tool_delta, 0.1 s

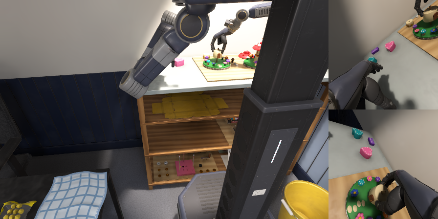R 318 341 1148, -2 100 -3, -67 1 74, 42, tips 15 18 124, 24 75 126, 6 75 125, -10 43 56, -22 42 51. L 25 328 948, 0 100 0, 11 0 -99, 96, tips 15 12 123, 21 -106 124, 4 -106 125, -13 -107 122, -28 -104 102. Base. Camera 1303, -2 55 83, 100 3 0

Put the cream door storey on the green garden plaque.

R500500526500500500485t503536489i499481496m500483494r500500500l500500500 L500500500500500500500
